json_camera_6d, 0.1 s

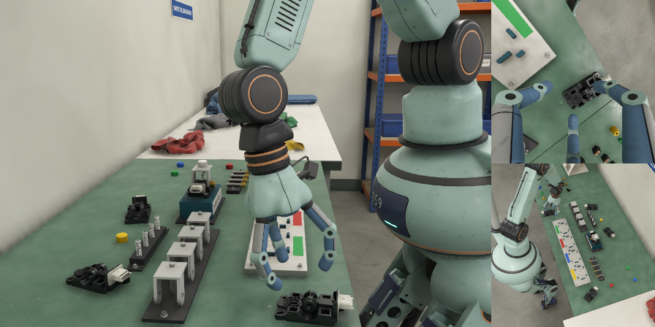R 70 147 612, 24 95 22, 29 14 -95, 70, tips 0 -43 147, 37 22 147, -37 22 147. Base. Camera 364, -2 -96 -27
{"arm": {"position": [0.070, 0.147, 0.612], "rotation": [0.925, -0.294, 0.239, 0.290, 0.143, -0.946], "gripper": 0.070, "thumb": [0.000, -0.043, 0.147], "index": [0.037, 0.022, 0.147], "middle": [-0.037, 0.022, 0.147]}, "base": [0.000, 0.000, 0.000]}

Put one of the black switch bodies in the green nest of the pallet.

{"arm": {"position": [0.080, 0.149, 0.603], "rotation": [0.925, -0.294, 0.239, 0.290, 0.143, -0.946], "gripper": 0.071, "thumb": [0.000, -0.044, 0.146], "index": [0.037, 0.022, 0.147], "middle": [-0.037, 0.022, 0.147]}, "base": [0.000, 0.000, 0.000]}
